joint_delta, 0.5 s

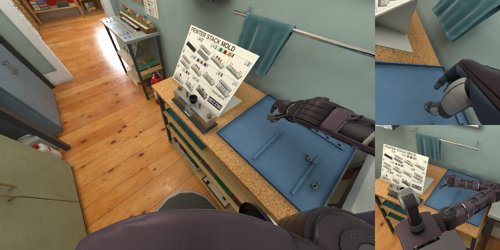R joints 81 90 -91 130 39 -64 67, 434 -363 104, 13 -13 -98, 96 -25 16, 14, tips 13 21 105, 13 59 105, 5 37 62, -9 34 55, -18 33 50. Torso joints 596. Base. Camera 122 -5 506, 57 -2 -82, -3 -100 0

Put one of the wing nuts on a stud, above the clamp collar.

R467601485492501484627500t499499500i500500500m499500499r500500500l500500500 B500500500
